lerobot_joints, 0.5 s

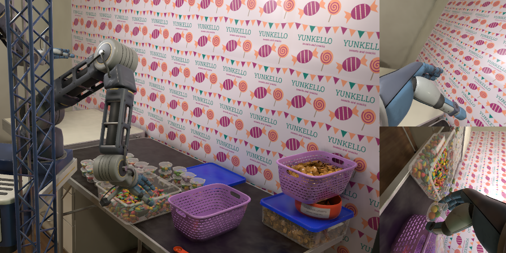R joints 108 50 -31 115 -105 -82 -45, 52 -533 122, 21 -66 -72, 95 31 0, 41, tips 15 12 105, 18 66 106, 3 65 105, -10 78 102. L joints -9 4 11 136 -1 -48 85, 668 -65 464, 54 -84 -8, -84 -54 -5, 81, tips 13 10 103, 18 -89 104, 3 -89 105, -11 -90 102. Torso joints 485. Camera -1113 -718 688, 96 6 -27, 8 -99 7
{"right_j1.pos": 107.6, "right_j2.pos": 50.2, "right_j3.pos": -31.3, "right_j4.pos": 115.0, "right_j5.pos": -105.0, "right_j6.pos": -82.3, "right_j7.pos": -45.0, "right_grip.pos": 51, "right_thumb_x.pos": 14.6, "right_thumb_y.pos": 11.9, "right_thumb_z.pos": 104.8, "right_index_x.pos": 18.4, "right_index_y.pos": 66.1, "right_index_z.pos": 105.7, "right_middle_x.pos": 3.4, "right_middle_y.pos": 65.4, "right_middle_z.pos": 105.4, "right_ring_x.pos": -10.5, "right_ring_y.pos": 78.1, "right_ring_z.pos": 102.4, "left_j1.pos": -9.0, "left_j2.pos": 3.6, "left_j3.pos": 10.7, "left_j4.pos": 136.4, "left_j5.pos": -0.9, "left_j6.pos": -48.3, "left_j7.pos": 84.7, "left_grip.pos": 100, "left_thumb_x.pos": 12.6, "left_thumb_y.pos": 10.3, "left_thumb_z.pos": 103.3, "left_index_x.pos": 17.8, "left_index_y.pos": -89.0, "left_index_z.pos": 104.3, "left_middle_x.pos": 3.3, "left_middle_y.pos": -89.5, "left_middle_z.pos": 105.3, "left_ring_x.pos": -10.6, "left_ring_y.pos": -90.1, "left_ring_z.pos": 102.1, "t1.pos": 485.2}

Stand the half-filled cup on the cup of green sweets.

{"right_j1.pos": 98.7, "right_j2.pos": 44.3, "right_j3.pos": -30.2, "right_j4.pos": 117.0, "right_j5.pos": -117.6, "right_j6.pos": -83.6, "right_j7.pos": -46.8, "right_grip.pos": 33, "right_thumb_x.pos": 14.9, "right_thumb_y.pos": 19.3, "right_thumb_z.pos": 104.3, "right_index_x.pos": 18.1, "right_index_y.pos": 62.9, "right_index_z.pos": 105.3, "right_middle_x.pos": 3.5, "right_middle_y.pos": 61.8, "right_middle_z.pos": 104.6, "right_ring_x.pos": -10.5, "right_ring_y.pos": 77.9, "right_ring_z.pos": 102.4, "left_j1.pos": -9.0, "left_j2.pos": 3.6, "left_j3.pos": 10.7, "left_j4.pos": 136.4, "left_j5.pos": -0.9, "left_j6.pos": -48.2, "left_j7.pos": 84.7, "left_grip.pos": 100, "left_thumb_x.pos": 12.6, "left_thumb_y.pos": 10.3, "left_thumb_z.pos": 103.3, "left_index_x.pos": 17.8, "left_index_y.pos": -89.0, "left_index_z.pos": 104.3, "left_middle_x.pos": 3.3, "left_middle_y.pos": -89.5, "left_middle_z.pos": 105.3, "left_ring_x.pos": -10.6, "left_ring_y.pos": -90.1, "left_ring_z.pos": 102.1, "t1.pos": 485.2}
